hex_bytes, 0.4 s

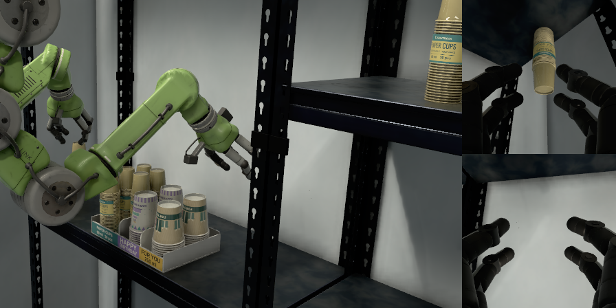R 40 310 1125, 54 69 48, -67 0 75, 60, tips 19 -38 147, 18 38 147, -18 38 147, -18 -38 147. L -431 344 1452, 2 86 51, -100 1 3, 35, tips 18 25 147, 18 -26 147, -18 -26 146, -18 26 147. Base. Camera 1215, 1 25 97, 100 -5 0

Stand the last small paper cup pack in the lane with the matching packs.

8008047FE80080080085E8008008008008008008008008008008008007208518987EB8107E9B738008067EF800800800800800800800800800800800800
